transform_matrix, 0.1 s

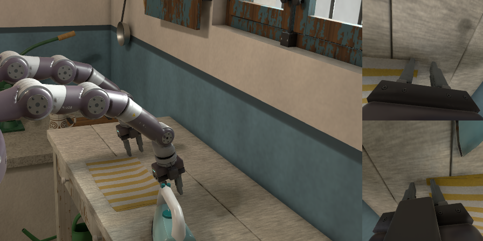R 659 -116 21, 23 3 -97, -97 0 -23, 40. L 664 257 22, 24 3 -97, 97 0 24, 40. Camera 26 -1421 795, 42 84 -34, 90 -43 5
right matrix: 0.008 -0.973 0.230 0.659 -1.000 -0.002 0.027 -0.116 -0.026 -0.230 -0.973 0.021; gripper: 0.040
left matrix: -0.008 0.971 0.238 0.664 0.999 0.001 0.033 0.257 0.032 0.239 -0.971 0.022; gripper: 0.040

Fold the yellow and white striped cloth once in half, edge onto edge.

right matrix: 0.009 -0.972 0.234 0.659 -1.000 -0.002 0.027 -0.116 -0.026 -0.235 -0.972 0.018
left matrix: -0.008 0.969 0.249 0.665 0.999 -0.001 0.035 0.257 0.035 0.249 -0.968 0.020
